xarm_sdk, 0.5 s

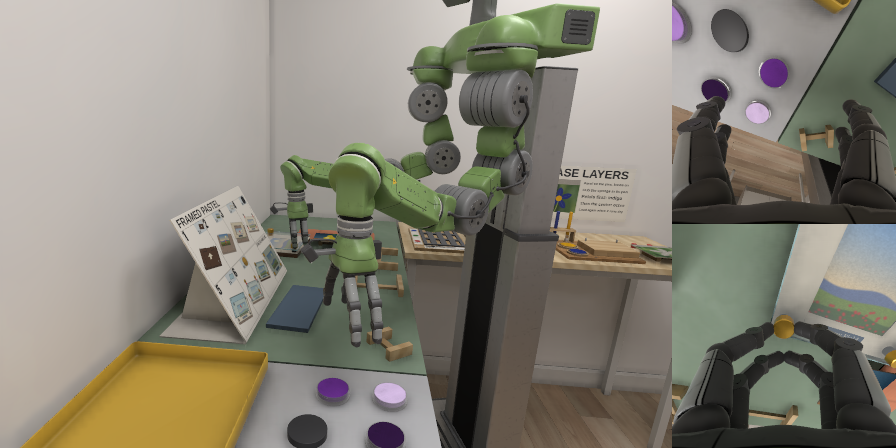R 451 -315 50, -8 0 -100, 3 -100 0, 20, tips 18 -17 147, 18 18 146, -18 6 143, -18 -7 143. L 411 393 139, 0 0 -100, 17 -98 0, 126, tips 18 74 147, 18 -74 147, -18 -74 147, -18 74 147. Base. Camera 549 1036 478, -16 -95 -26, -99 15 4
right.set_servo_cartesian([450.6, -315.4, 50.2, -179.8, 4.4, 1.6])
right.set_gripper_position(133)
right.move_thumb(18.4, -17.3, 146.8)
right.move_index(18.4, 18.3, 146.3)
right.move_middle(-18.4, 6.3, 142.9)
right.move_ring(-18.4, -7.1, 142.7)
left.set_servo_cartesian([411.4, 393.3, 138.9, -179.9, -0.1, 10.0])
left.set_gripper_position(850)
left.move_thumb(18.4, 74.0, 146.6)
left.move_index(18.4, -74.1, 146.5)
left.move_middle(-18.4, -74.1, 146.5)
left.move_ring(-18.4, 74.1, 146.5)
base.move(0.0, 0.0, 0.0)

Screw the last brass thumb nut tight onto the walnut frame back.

right.set_servo_cartesian([457.2, -301.9, 49.7, -179.9, 4.5, -49.9])
right.set_gripper_position(31)
right.move_thumb(18.3, -6.9, 143.1)
right.move_index(18.4, 5.8, 141.0)
right.move_middle(-18.4, 4.2, 141.7)
right.move_ring(-18.4, -4.5, 141.1)
left.set_servo_cartesian([411.4, 393.0, 139.0, -179.9, -0.2, 10.0])
base.move(0.0, -0.1, 0.0)
